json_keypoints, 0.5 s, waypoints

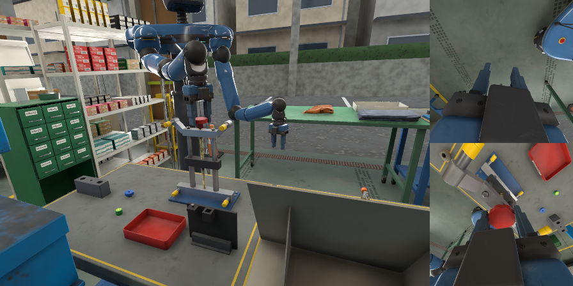R 746 -96 1053, 0 0 -100, 31 -95 0, 52. L 472 397 801, 3 2 -100, -89 -46 -3, 44. Base. Camera 1528 -275 1231, -91 27 -31, 29 95 -4
{"right": {"points": [745.8, -96.4, 1173.3, 734.7, -61.4, 1053.5, 757.0, -130.3, 1053.2]}, "left": {"points": [469.1, 394.9, 920.5, 444.0, 382.2, 799.5, 500.7, 411.5, 801.5]}, "base": [0.0, 0.0, 0.000]}

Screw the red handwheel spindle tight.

{"right": {"points": [740.9, -93.7, 1172.7, 762.2, -71.1, 1052.6, 718.8, -116.1, 1052.7]}, "left": {"points": [467.5, 395.5, 921.1, 442.7, 382.7, 800.2, 499.3, 411.9, 802.3]}, "base": [-0.2, 0.1, 0.001]}
